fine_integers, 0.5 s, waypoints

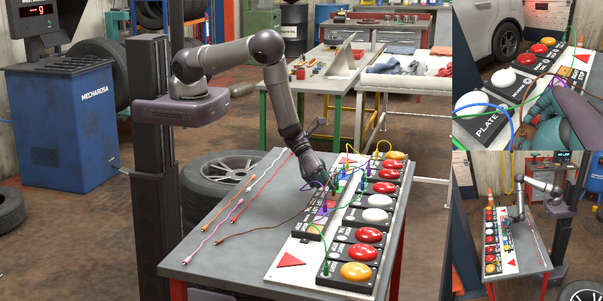R 555 -11 75, 59 16 -79, 26 -97 0, 13, tips 15 27 124, 15 66 126, 6 43 75, -10 41 64, -22 40 58. Base. Camera 877 -1640 764, -37 87 -33, 92 38 -2
55510,-1073,7467,-28654,-3784,-9842,1258,1481,2728,12440,1486,6632,12552,628,4340,7453,-1000,4112,6389,-2175,3980,5836,0,0,0

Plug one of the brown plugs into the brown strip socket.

55671,-1036,7447,-28660,-3780,-9830,122,1512,3501,12446,1599,5635,12591,615,4344,7468,-997,4013,6577,-2117,3929,5939,-16,7,1
